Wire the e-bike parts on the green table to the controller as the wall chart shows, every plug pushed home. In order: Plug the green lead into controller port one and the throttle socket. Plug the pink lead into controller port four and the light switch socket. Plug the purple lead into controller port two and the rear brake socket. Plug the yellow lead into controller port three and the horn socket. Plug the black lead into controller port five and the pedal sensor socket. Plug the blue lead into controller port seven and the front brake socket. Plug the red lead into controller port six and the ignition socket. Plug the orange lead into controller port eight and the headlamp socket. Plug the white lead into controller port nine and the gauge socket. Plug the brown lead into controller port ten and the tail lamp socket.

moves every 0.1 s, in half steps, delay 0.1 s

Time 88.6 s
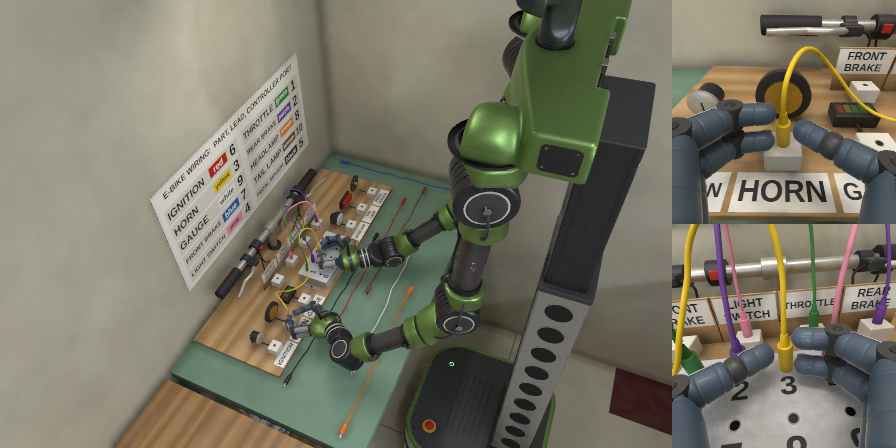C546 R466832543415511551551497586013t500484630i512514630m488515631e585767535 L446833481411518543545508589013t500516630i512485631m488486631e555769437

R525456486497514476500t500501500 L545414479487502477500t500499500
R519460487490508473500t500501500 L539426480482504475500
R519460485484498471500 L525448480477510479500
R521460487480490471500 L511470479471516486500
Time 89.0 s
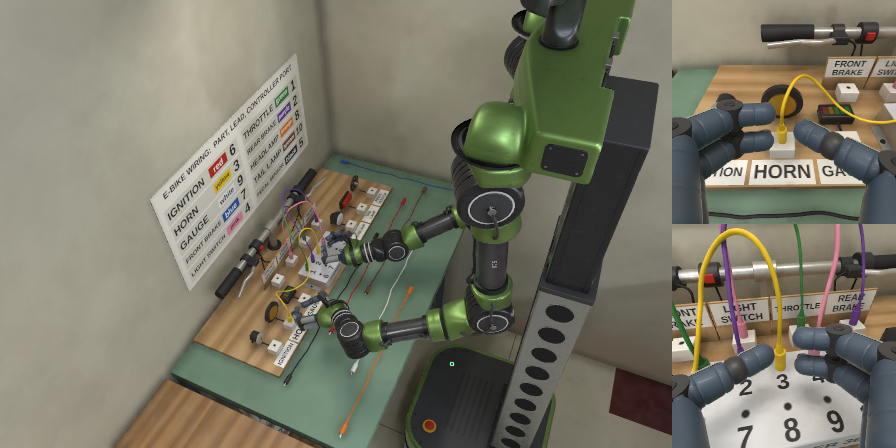C546 R470825541421524556556492582013t500484630i512515630m488515631e598768536 L454820478416533542547509588013t500516630i512486631m488486631e572768436

R527464488478484473500 L503486478467520490500
R527468488478476475500 L497492476466524494500
R528472492488472475500 L494496474464524494500
R528476500502470472500 L492498472464524494500
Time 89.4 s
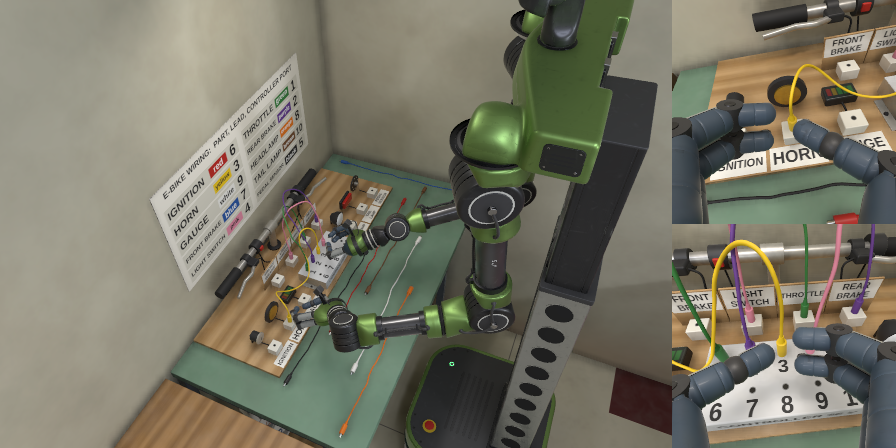C546 R474820539421542545547493588013t500485630i512515630m488515631e607769537 L454817474423546544558522578013t500515630i512486631m488486631e572768437

R531484510514470469500 L490500471463524492500
R533492518518470467500 L490502467463524492500
R536496524520470467500 L488502465463524492500
R538498528520470465500 L488506463465524492500
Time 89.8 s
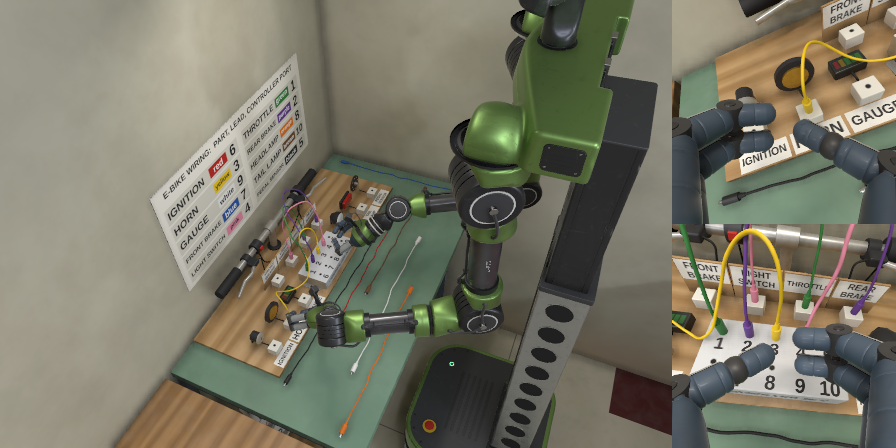C546 R479817540423554534528481594013t500485630i512515630m488515631e612768537 L453818469431557544569535564013t500515630i512486631m488486631e566768437

R540500534520472465500 L488506463466524494500
R540502538520472465500 L488508463466524494500
R541504540520472465500 L488510463464524494500
R543508541520470465500 L486512461463524492500
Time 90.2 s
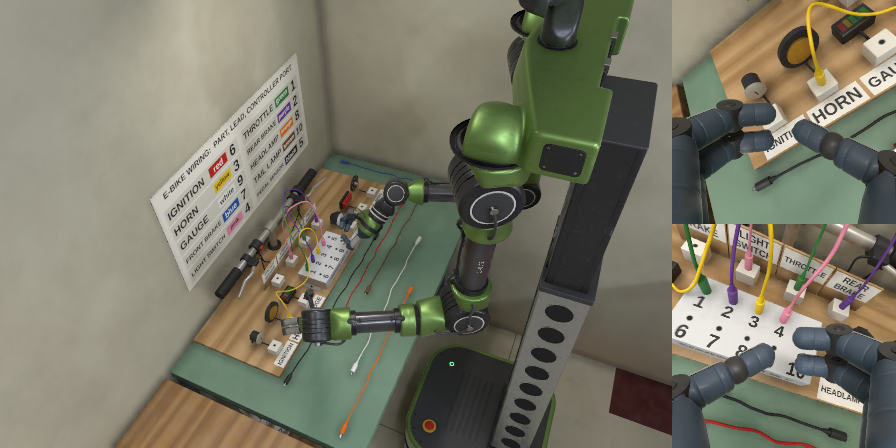C546 R485818546429565528507467594013t500485630i512515630m488515631e612768536 L450819463439568540578543546013t500515630i512486631m488486631e558769437

R543510541520470465500 L486514461463524492500
R545514543520470465500 L486516461463524492500
R543516545520472465500 L486518463463526492500
R543518545520472465500 L486518463464526494500
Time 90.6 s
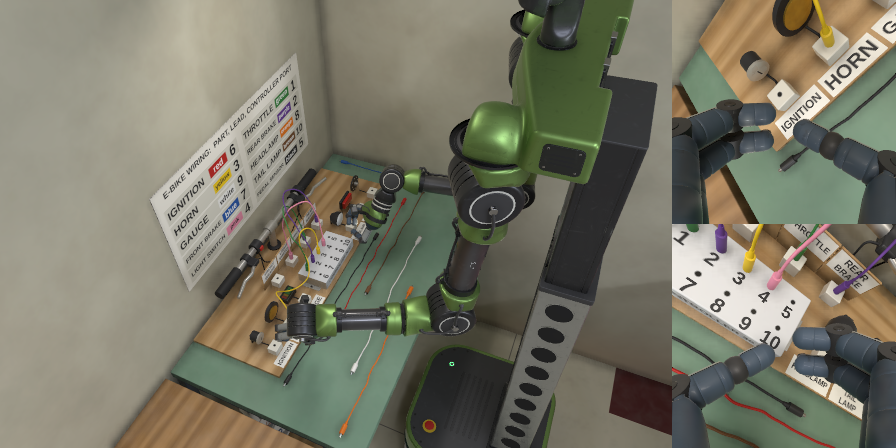C546 R492820553438575524483457589013t500485630i512515630m488515631e609769536 L448822456447578533585547525013t500515630i512486631m488486631e550768436

R541522544520472465500 L488520463466524494500
R541524544520472465500 L488522463466524494500
R539526542520470465500 L490524467463524492500
R539528540520470465500 L490524469463524492500
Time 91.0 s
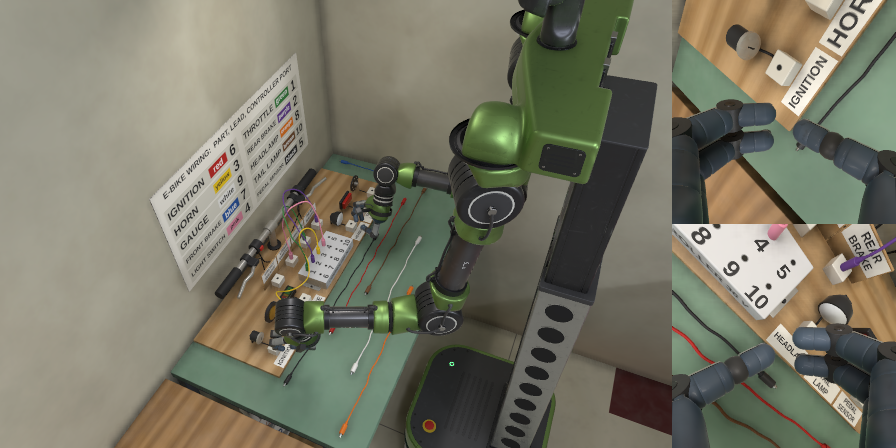C546 R498823559448582524463453581013t500485630i512515630m488515631e604769537 L446826451453584526588547505013t500515630i512486631m488486631e543767436

R534528538520470465500 L490526471464524494500
R534532534520472465500 L492526472464524494500
R532534530520472465500 L494528474464524494500
R530536526520472465500 L497530478464524494500
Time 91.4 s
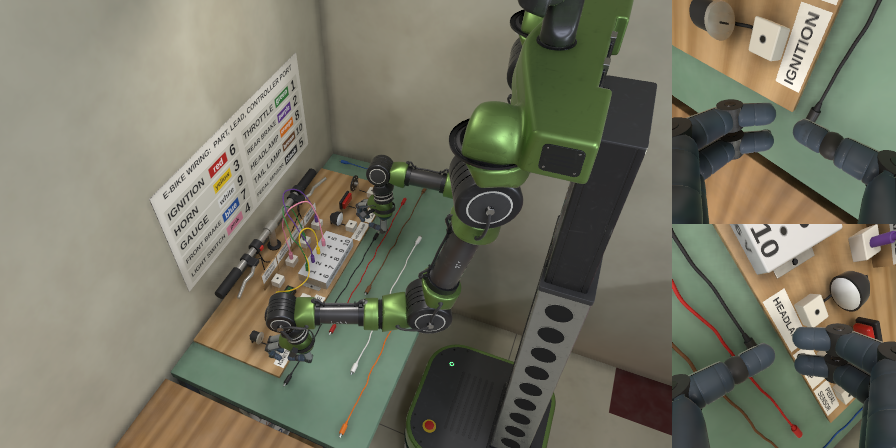C546 R504828565461588526441455567013t500485630i512515630m488515631e599768539 L444831445459590514589543483013t500515630i512486631m488486631e538766437

R525538522522470467500 L499532482466524494500
R523540517520470467500 L499532484466524494500
R519542511520470467500 L501532488466524494500
R516540505520472467500 L503530492466524494500
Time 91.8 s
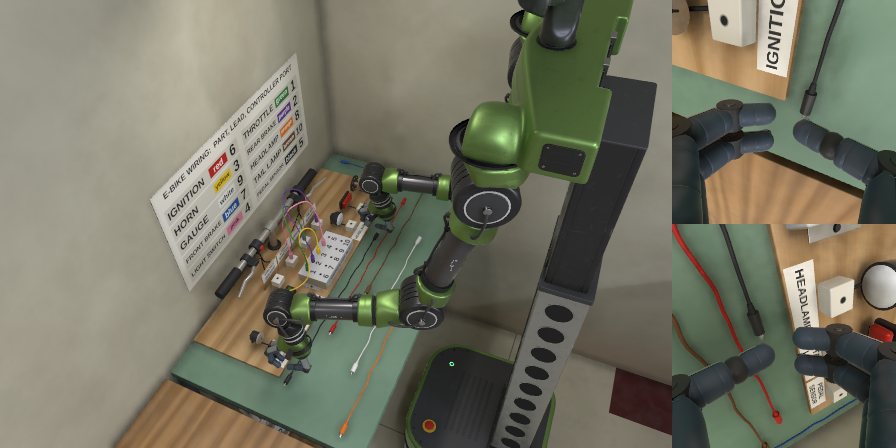C546 R509836570475592531421462548013t500485630i512515630m488515631e593768540 L443837441464593499586533461013t500515630i512486631m488486631e534765439

R510528501514480475500 L504522496476518496500
hold
hold
R504500500 L504498500498500500500
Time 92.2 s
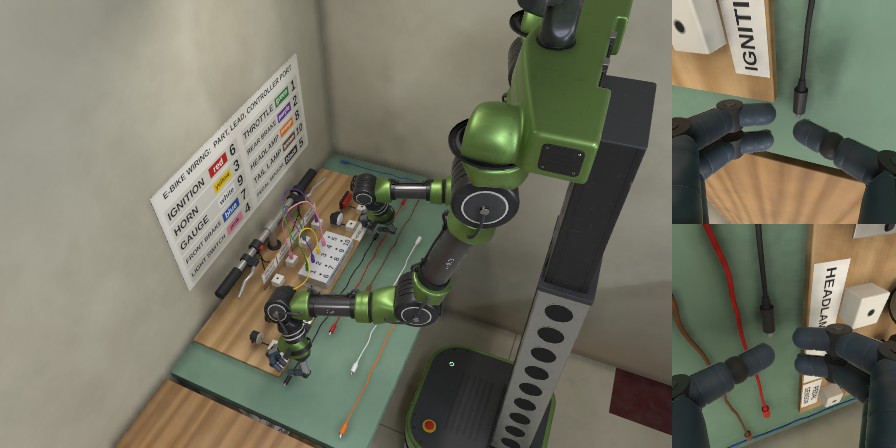C546 R511840570484592536412470536013t500485630i512515630m488515631e588767540 L444840440466593490582525449013t500515630i512486631m488486631e532765441

hold
hold
hold
R498522492501504490500 L506520500513502509500
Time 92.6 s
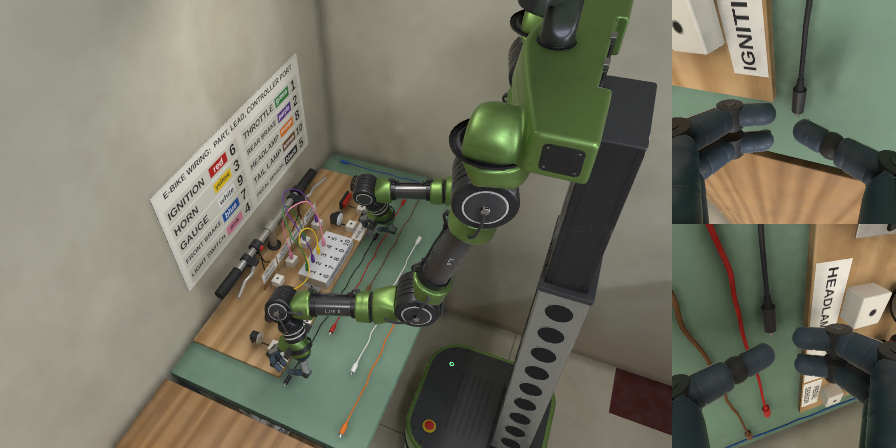C546 R511840570484592536412471536013t500485630i512515630m488515631e588767540 L444840440466593490582525449013t500515630i512486631m488486631e532765441

R495542486503508478500 L510540499523504515500
R495548484500508476500 L510548499519502511500
R497542490497506480500 L506542500510500501500
R500534496497504488500 L502534500
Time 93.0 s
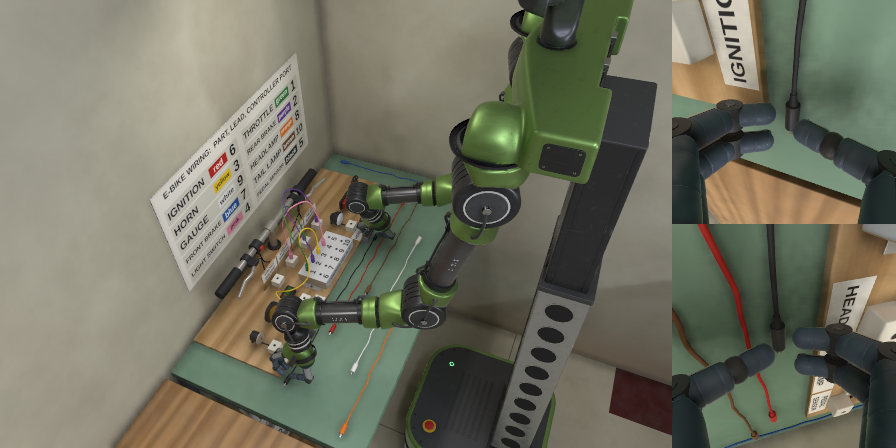C546 R511846569495593537410479539013t500485630i512515630m488515631e580765541 L445846440461592499580534451013t500515630i512486631m488486631e535766439

R502528500 L502528500500500496500
R502518502
R504508500
Ri500499500 Lt500502501
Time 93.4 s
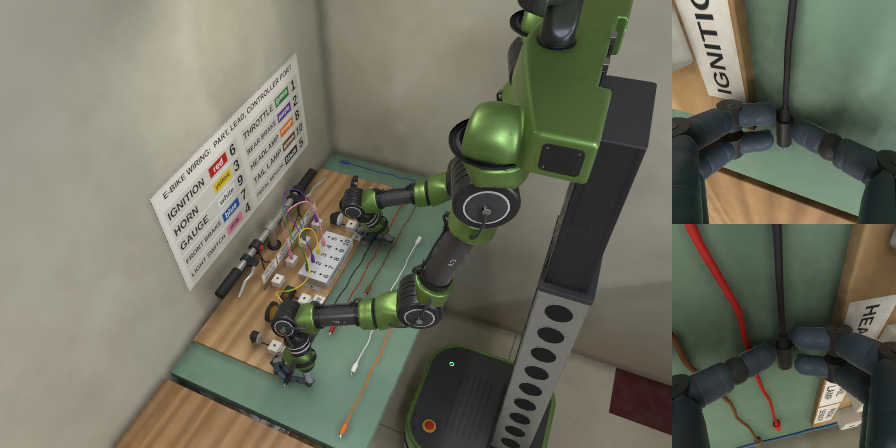C546 R511850568499593536410483541012t500485629i512515630m488515631e574763542 L445850440462593499581532451011t500514629i512486631m488486631e533765440

L502504502
Rt500498502 Lt500504502
Rt500497502
Rt500503502i500495501m500495500 Lt500498502i500506500m500505500
Lt500497502
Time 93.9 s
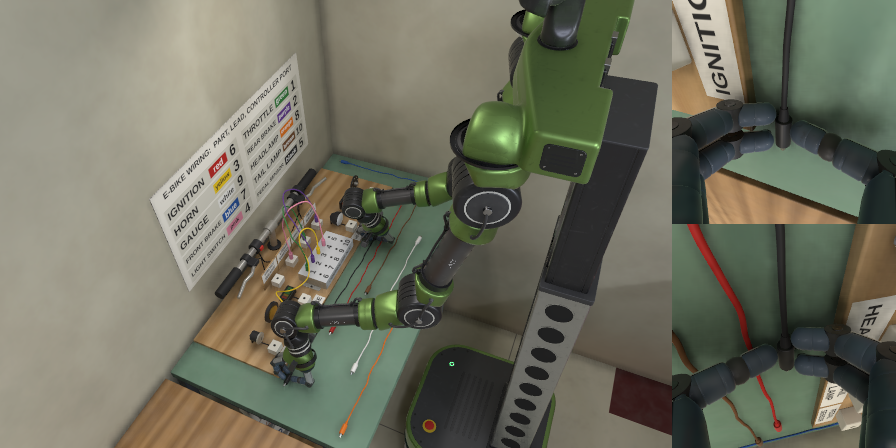C546 R511851568499593536410483541010t500486628i512514630m488515631e574763542 L445850440463593499581532451010t500513628i512486631m488486631e532765440

Rt500503501i500495500m500495500 Lm500505500
Rt500499500i500499499m500499499 Lt500499500i500502498m500502498
Rt500505496i500495497m500494496 Lt500492495i500509495m500508495
Rt500513492i500489494m500489493 Lt500486490i500513492m500513492
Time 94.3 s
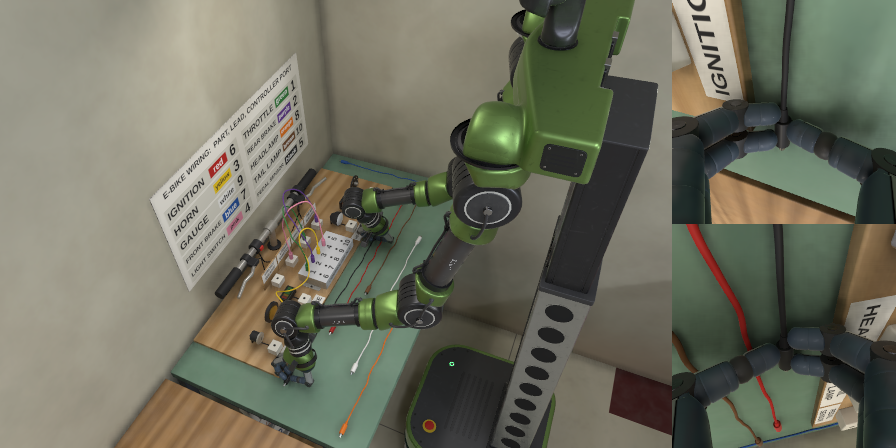C546 R511850568499593536410483541006t500488629i512511631m488512632e574763542 L445850440463593499581532451005t500511629i512489632m488488632e533765440

Rt500517489i500486493m500486492 Lt500485489i500515491m500515491
Rt500515490 Lt500487491i500514492m500515492
hold
Rm500485491
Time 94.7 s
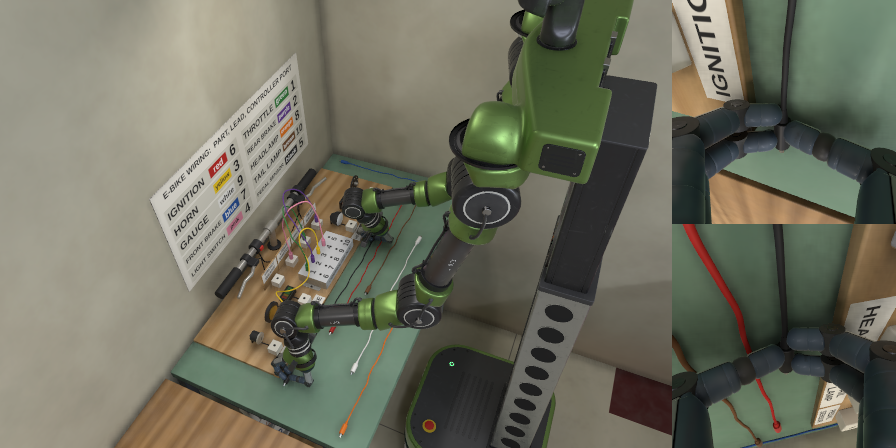C546 R510851568499593536410483541002t500492627i512511630m488512632e574763542 L445851440463593499581532451002t500509626i512490631m488488631e533765440

R504498500500500502500 L502496500500500502500
R504488500502498506500 L502486500502500506500
R506472506501502512500 L509468513509496509500
R507454516497510522500t500512493i500488493m500486492 L519446541517484511500t500490494i500511494m500512493
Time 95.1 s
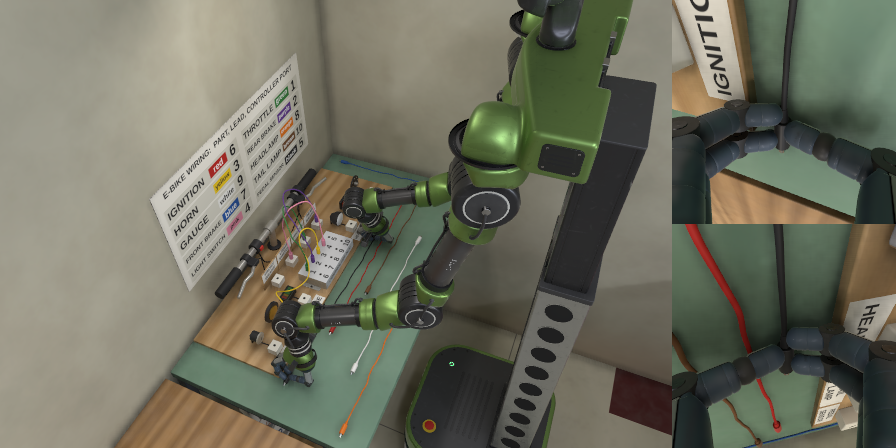C546 R510850568497593536410481540002t500492627i512510631m488512632e575764542 L445850440461592500581534451002t500509627i512490631m488489631e533765440

R512440525494518528500t500509495i500491494m500489493 L530432568525474508500t500491495i500510495m500511494
R512434531490524533500 L536426590529468508500
R512434535488526535500 L538426600530466506500t500490494i500511494m500512493
R512434539488526535500t500510494i500489494m500488493 L539428606530468506500t500488492i500512493m500513492
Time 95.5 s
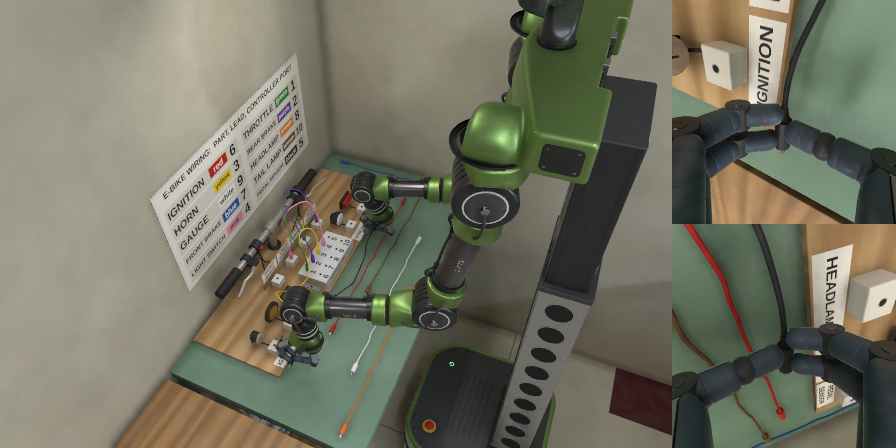C546 R512841572486593534419470550002t500491627i512510631m488512632e586767541 L449839451456590505584544468002t500509627i512491631m488489632e542767439

R513434541488526533500t500509495i500490495m500489494 L541432608530468506500t500486491i500513492m500514491
R515432541486526533500 L541434610530468506500
R515432543486526533500 L543436612530470506500
R515432545484526533500i500490494m500489493 L543438612530470506500
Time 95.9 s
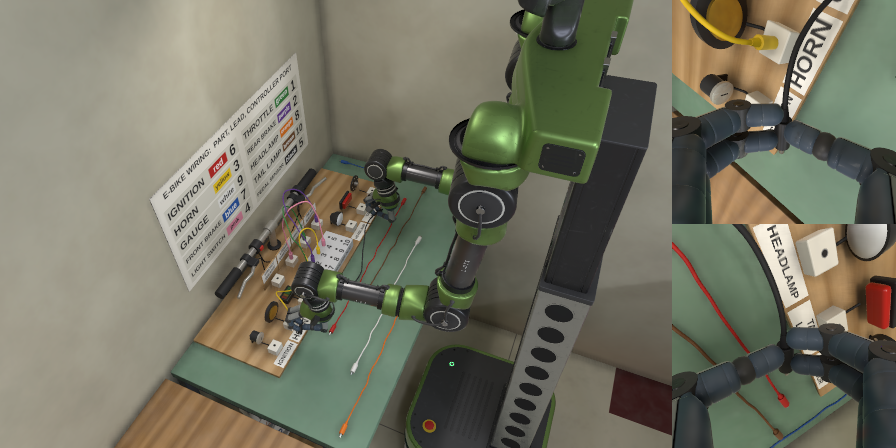C546 R513831578475592530432461562002t500491627i512510631m488512632e595768540 L454829467452587510586549489002t500509627i512491631m488489632e549768439

R517434547484528531500 L543438614530470506500
R517436547484528531500 L545442613530470506500
R517438547484528529500 L543444616528470506500
R515438549484528529500 L543446618528470506500
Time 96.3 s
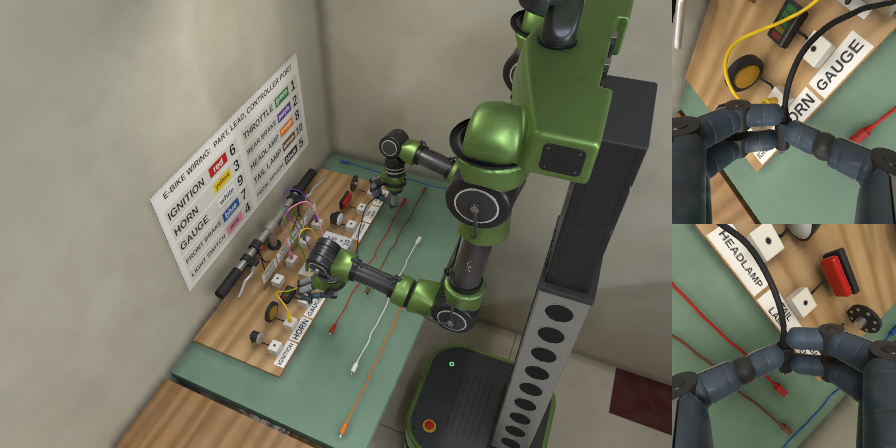C546 R515819586461588526453456577002t500491627i512510631m488512632e601768539 L462818488445582516584552515002t500509627i512491631m488489632e554768438

R515440549482528529500 L543448618528470506500
R517444549482528529500 L543450618530470506500
R517448547482528529500 L543450618531470508500
R517450547482528529500 L544452620533470508500
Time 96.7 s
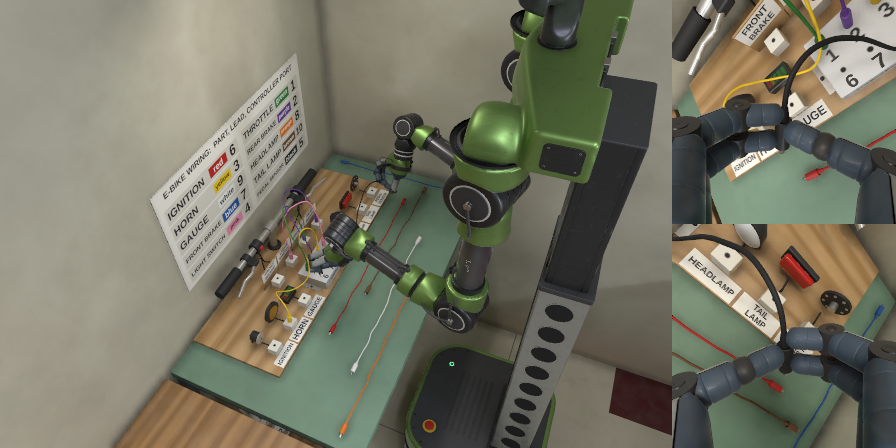C546 R517809595451584524474459587002t500491627i512510631m488512632e603769539 L469809508440578518577551538002t500509627i512491631m488489632e556769438

R515454545482528529500 L544454620533468508500
R513458545482530529500 L542458620533468508500
R511462543484530529500 L539460616533466508500
R511466541484530529500 L537464612533466508500
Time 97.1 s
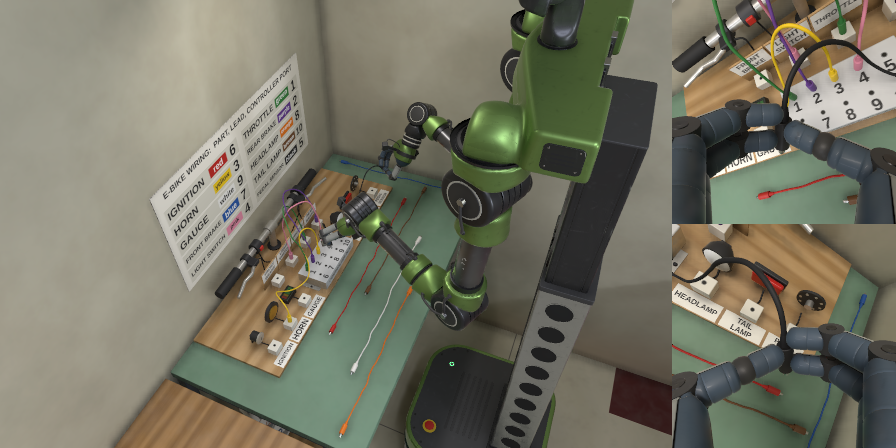C546 R519802602442577525495466594002t500491627i512510631m488512632e604769538 L476802528433572519566546560002t500509627i512491631m488489632e556768440

R510470537484528527500 L535468606535466508500
R510476535482530529500 L532476598535468508500
R508482532482530529500 L526482591535468508500
R506488528484530529500 L523488583533468508500
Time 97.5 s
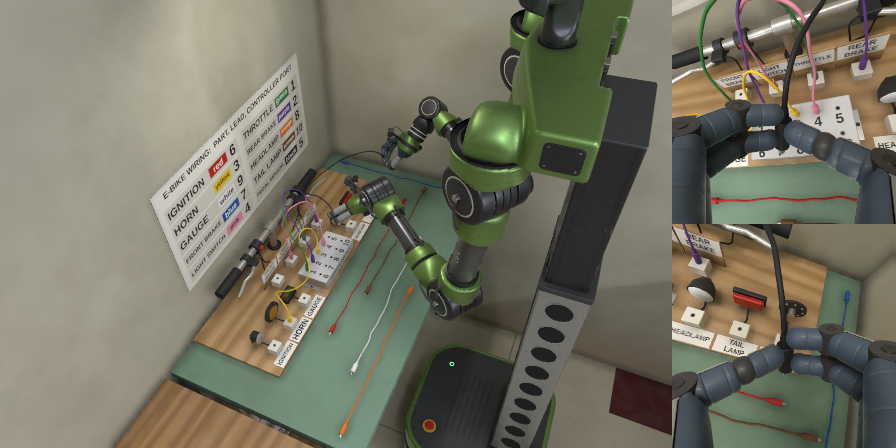C546 R521797609434570528516477596002t500491627i512510631m488512632e604769538 L481797545426565517550536579002t500509627i512491631m488489632e553768446

R503494524484530529500 L517492573533466508500
R501500520484530529500 L514498561532466506500
R497506516490524529500 L507502546532480506500t500489494i500511494m500512493
R493512510498514526500 L500506526530502506500t500491495i500510495m500511494
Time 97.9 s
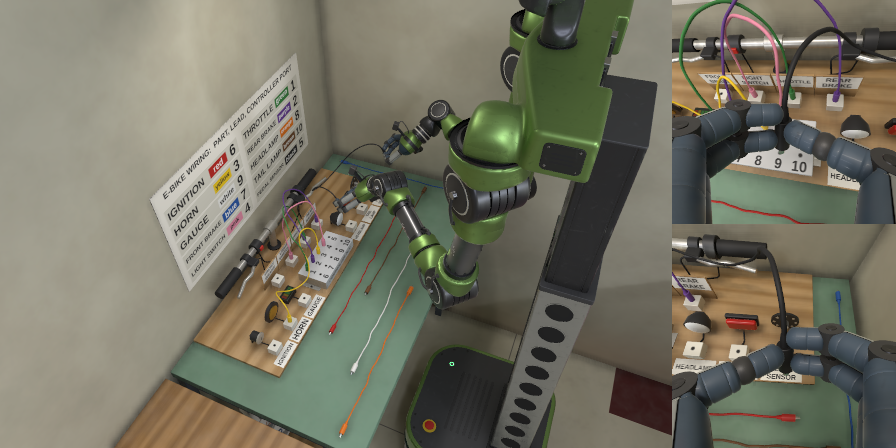C546 R521796614429562533535490593002t500491627i512510631m488512632e606769535 L483796557421559513531522592002t500509627i512491631m488489632e552767452

R488518507505506524500 L493512508529520510500i500510494
R484524505509502523500 L486516499529530512500t500490494m500512493
R482528505511500523500 L482520497529528516500t500488492i500512492m500513492
R482534505511500523500 L480524497531522518500t500489493i500511493
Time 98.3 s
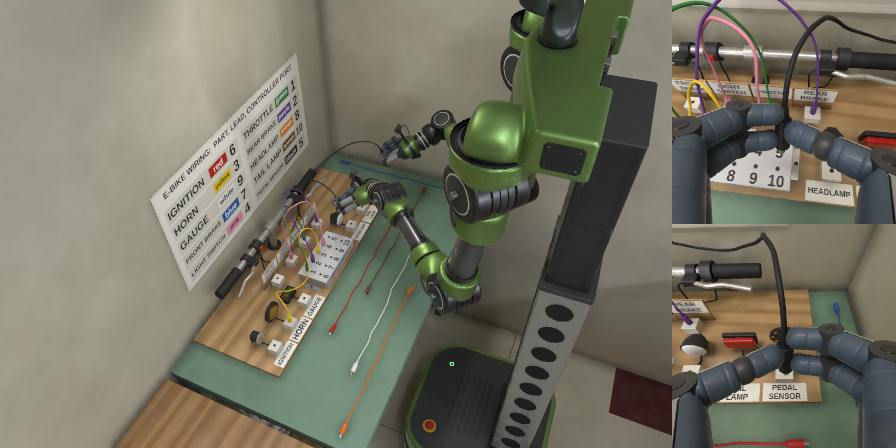C546 R518799615422550537540494592002t500491627i512510631m488512632e607769533 L482798561420552530540508591002t500509627i512491631m488489632e553768449

R484536507511500521500 L480528499529512520500t500490494m500512493
R486534507509502517500 L482528499527504520500i500510494m500511493
R488532507509502515500 L486526501523498521500
R486532505507500516500 L484530499517490521500
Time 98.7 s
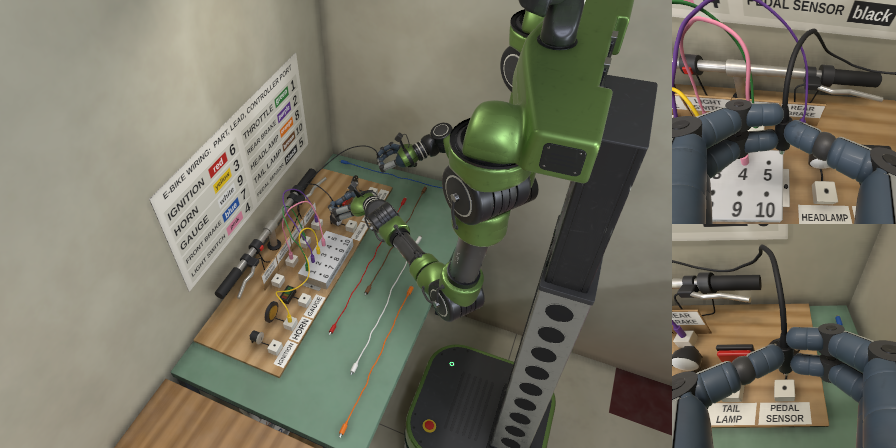C546 R515805617417539540541493591002t500491627i512510631m488512632e606769534 L478802561418537543546498589002t500509627i512491631m488489632e554768445

R486538505509500517500 L480538499511480523500
R484542505509500519500 L480540501505474524500
R484546505509500521500 L484536505497472520500
R484544507509500519500 L486532503489472515500
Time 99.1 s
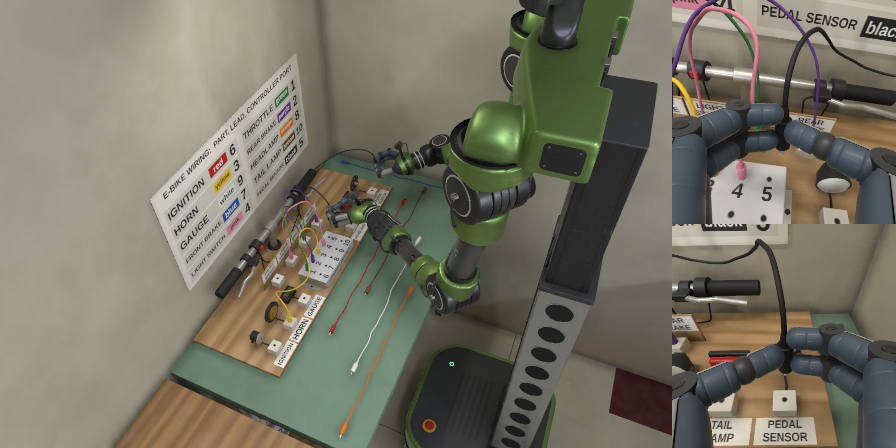C546 R513810618414530542541492591002t500491627i512510631m488512632e605769536 L475807562411525538539497592002t500509627i512491631m488489632e553768449

R486538505507500514500 L488532501485474511500
R490530505504500508500 L488532501484478507500
R492524500 L490530501
R494518500 L492524500
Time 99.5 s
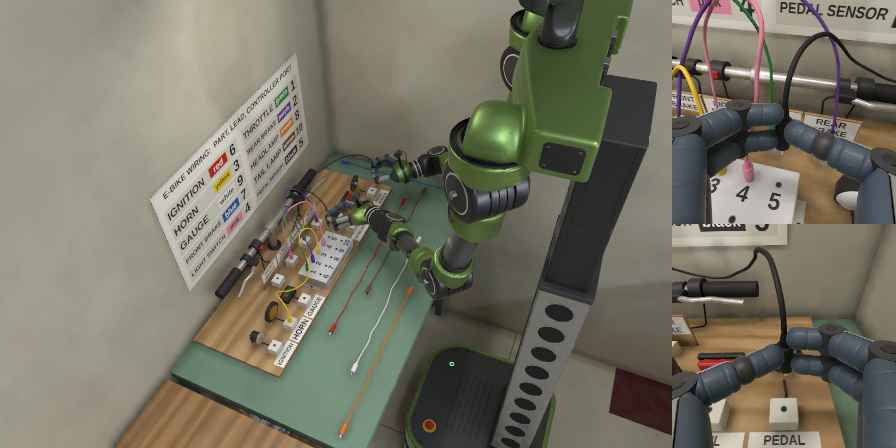C546 R510817620412520543542492590002t500491627i512510631m488512632e603768541 L473812562405520523524505597002t500509627i512491631m488489632e550766458

R496510498 L496516500
hold
L500502498
hold
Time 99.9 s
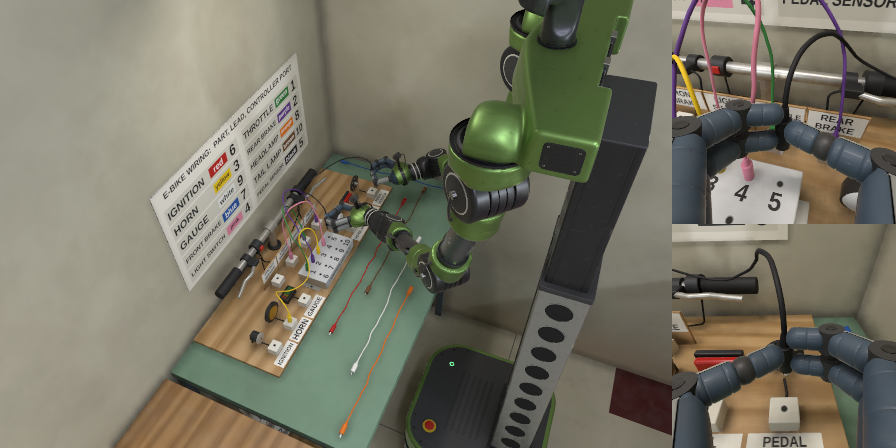C546 R510819620412519543542492590002t500491627i512510631m488512632e602768543 L472816563404520520522508597002t500509627i512491631m488489632e549765462

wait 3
L500498496
R500496496 L500496494
hold
hold
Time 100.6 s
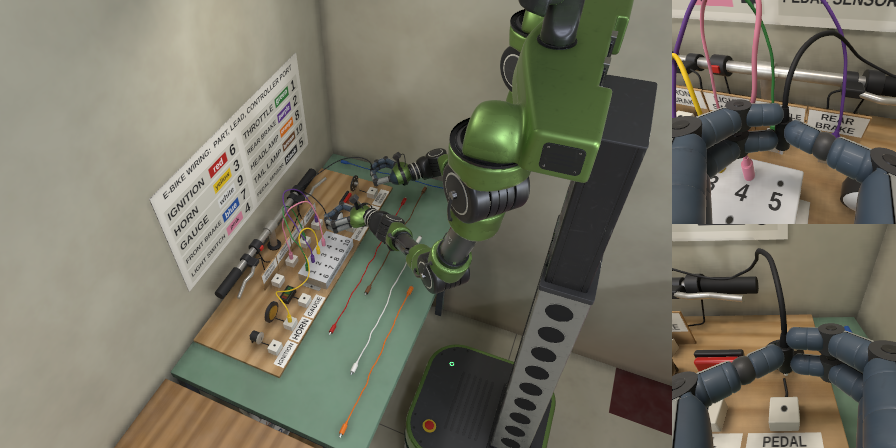C546 R509819620412519543542492590002t500491627i512510631m488512632e602768543 L471816562404520520522508597002t500509627i512491631m488489632e549765462

hold
hold
R502500496 L500502498
R502512496e500514500 L500512498e498512504
R502530496e500530502 L500530498500500502500e498530502
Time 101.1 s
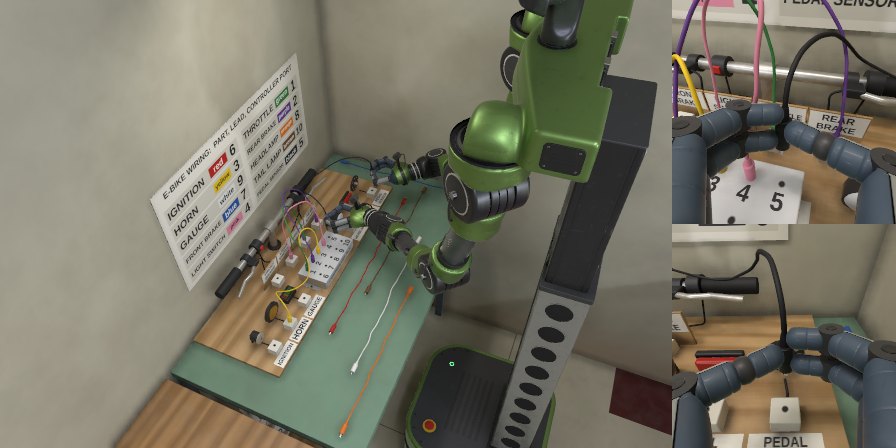C546 R509819620412519543542492590002t500491627i512510631m488512632e602768543 L471816562404520520522508597002t500509627i512491631m488489632e549765462

R500548498e498546504 L502546498e498546504
R500556498e498554504 L502556498e498552504
R500554498e498554502 L500554498e500554502
R502542498e500550498 L500542498e500552498
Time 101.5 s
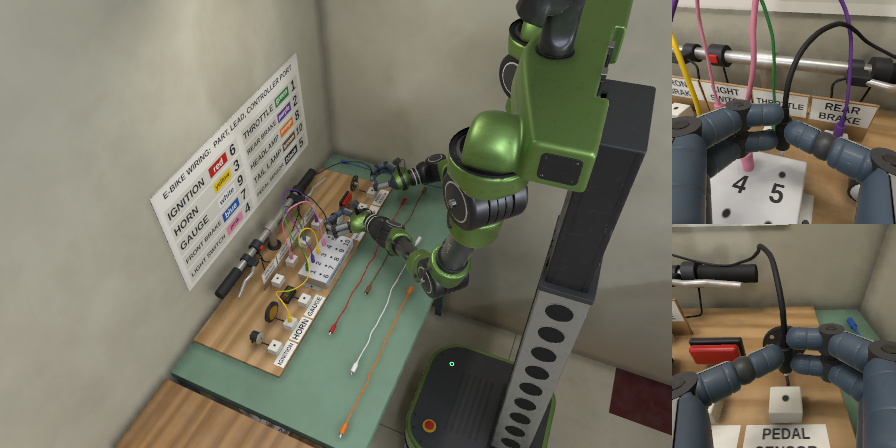C546 R509826619412519543542492590002t500491627i512510631m488512632e602774543 L471823562404519520522508597002t500509627i512491631m488489632e549771462

L500524498
hold
hold
hold
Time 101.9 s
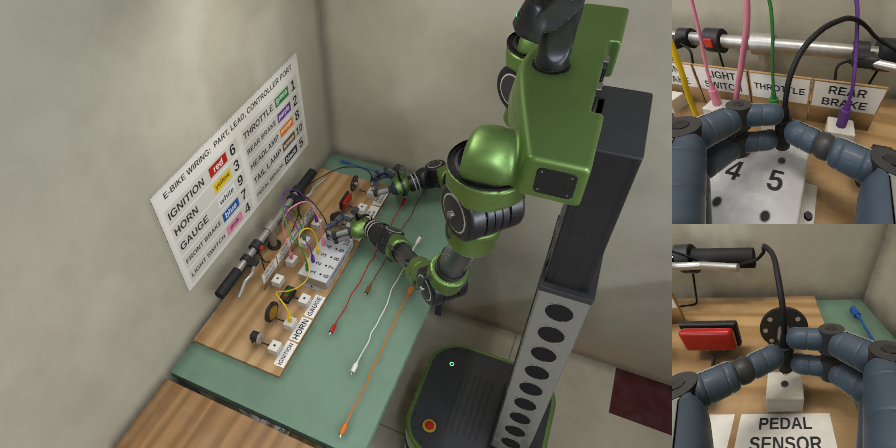C546 R509831620412519543542492590002t500491627i512510631m488512632e602781543 L471828562404519520522508597002t500509627i512491631m488489632e549777462

hold
R500500498 L502500496
R500508498500500504500 L500504496502498504500
R500516498 L502510494506498508500
R500514498500500504500 L502512496509498511500
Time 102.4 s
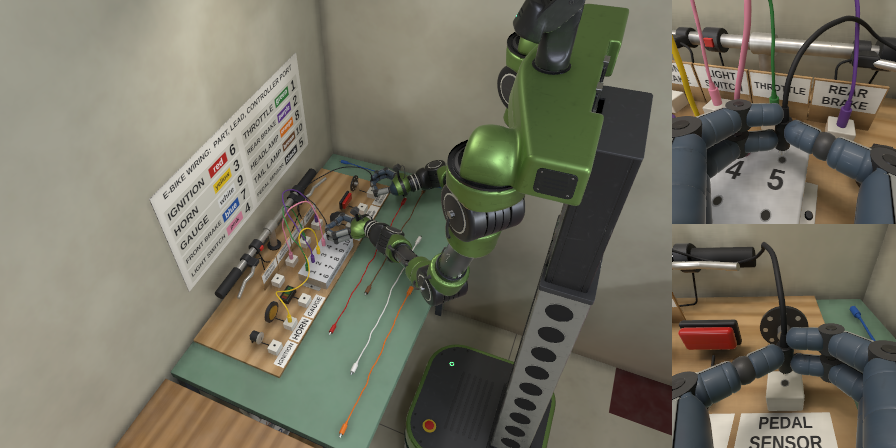C546 R509832619412519543542493590002t500491627i512510631m488512632e602781543 L471829562404519520521508597002t500509627i512491631m488489632e549777462

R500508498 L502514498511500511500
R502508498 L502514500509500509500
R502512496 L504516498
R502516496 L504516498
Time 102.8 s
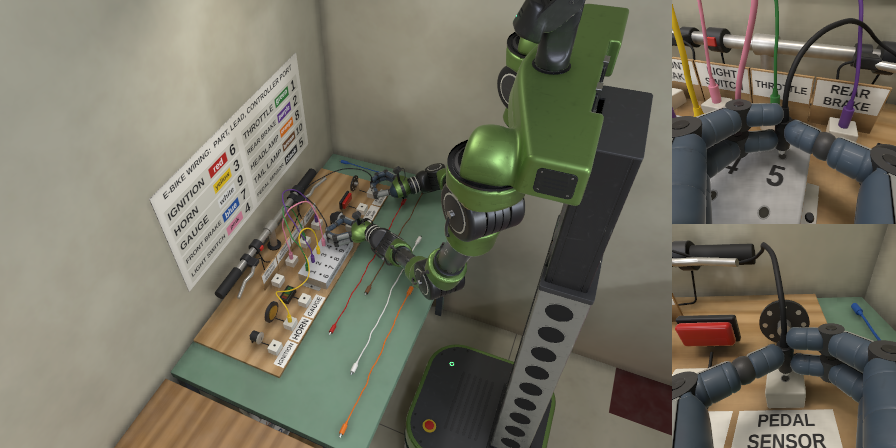C546 R509834620411517543542493590002t500491627i512510631m488512632e601780545 L471831562403512520520504598002t500509627i512491631m488489632e547775466

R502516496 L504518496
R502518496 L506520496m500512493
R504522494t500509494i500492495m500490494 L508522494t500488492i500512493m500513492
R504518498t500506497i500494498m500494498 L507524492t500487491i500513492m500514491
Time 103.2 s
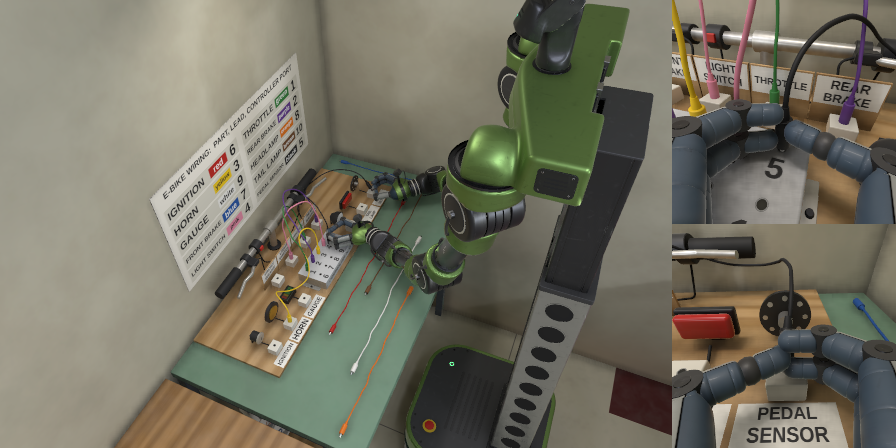C546 R510837619411517543542493590000t500497624i512504627m488505627e600780546 L471833562402510520520503598002t500509627i512491631m488489632e546774469

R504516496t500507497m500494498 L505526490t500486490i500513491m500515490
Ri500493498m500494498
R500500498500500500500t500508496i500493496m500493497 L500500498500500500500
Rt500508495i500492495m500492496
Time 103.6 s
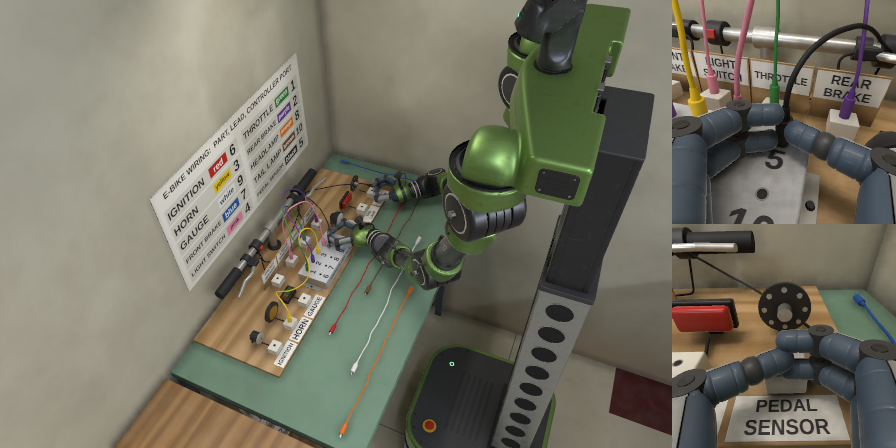C546 R510839619411517543542493590000t500498624i512503628m488503627e600780547 L472834562402509520520503598002t500509627i512491631m488489632e546773472

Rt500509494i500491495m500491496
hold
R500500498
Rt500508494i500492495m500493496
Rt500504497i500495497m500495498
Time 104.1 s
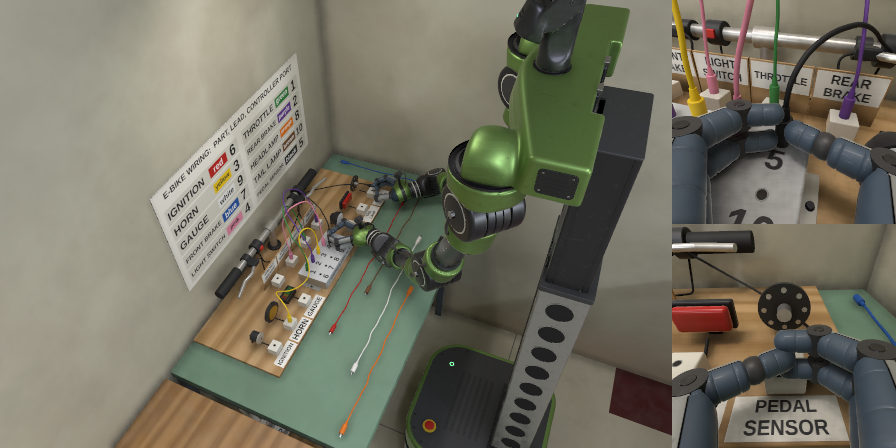C546 R510839619411517543542493590000t500499624i512502628m488502628e600780547 L472834562402510520520503598002t500509627i512491631m488489632e546774471

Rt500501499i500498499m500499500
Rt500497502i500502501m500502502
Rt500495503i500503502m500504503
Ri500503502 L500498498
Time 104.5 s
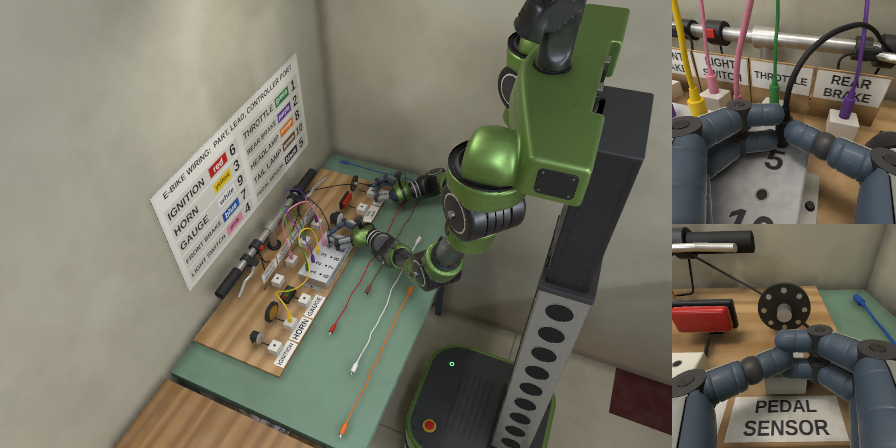C546 R510838619411517543542493590000t500497625i512503629m488503628e600780547 L472834562402510520520503598002t500509627i512491631m488489632e546774471

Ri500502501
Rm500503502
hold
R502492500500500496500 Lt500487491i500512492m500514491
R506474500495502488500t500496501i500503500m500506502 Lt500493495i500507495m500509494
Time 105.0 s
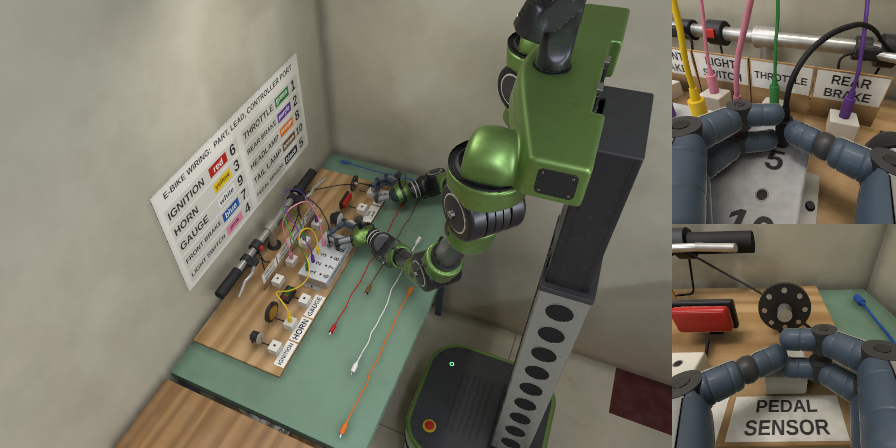C546 R510838619411517543542493590000t500494627i512506631m488503628e600780547 L472834562402510520520503598002t500509627i512491631m488489632e546774471

R508460501491502479500t500491501i500507500m500510502 Lt500502500i500499498m500501498
R510456501488504469500t500490501i500509500m500510501 L502500498t500506502i500495499m500497499
R508464501486504461500t500493501 L510494495502502500500t500507503i500494500
R508472503483506457500t500497501 L524476493504504498500t500507503i500494501
